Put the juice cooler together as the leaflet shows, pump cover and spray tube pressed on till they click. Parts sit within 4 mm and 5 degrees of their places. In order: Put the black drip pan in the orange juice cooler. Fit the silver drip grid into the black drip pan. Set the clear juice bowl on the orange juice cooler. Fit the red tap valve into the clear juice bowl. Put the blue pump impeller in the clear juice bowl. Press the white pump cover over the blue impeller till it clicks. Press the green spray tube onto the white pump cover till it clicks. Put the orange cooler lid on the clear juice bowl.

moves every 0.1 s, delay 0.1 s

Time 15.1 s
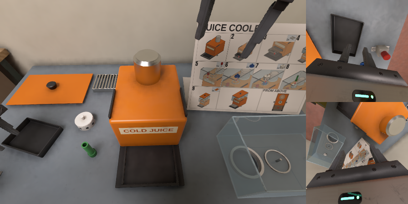C551 R533532309500600508425495566062e598494284 L399594290500600500474500403036e372536224 E500551

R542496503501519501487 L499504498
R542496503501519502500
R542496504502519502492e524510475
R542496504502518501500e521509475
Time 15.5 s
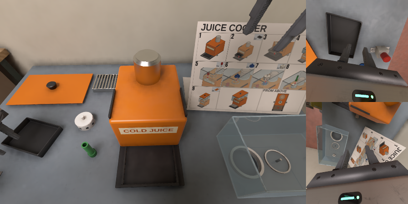C551 R551530310499600510447491585040e611498275 L399596289500600500475500403036e372537222 E500551

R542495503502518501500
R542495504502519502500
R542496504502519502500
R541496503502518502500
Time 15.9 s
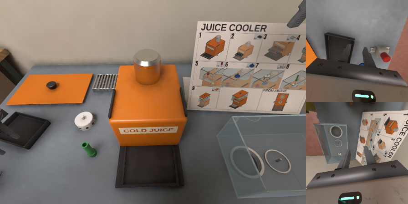C551 R569528312499599513473487595040e619503264 L399596289500600500475500403036e372537222 E500551

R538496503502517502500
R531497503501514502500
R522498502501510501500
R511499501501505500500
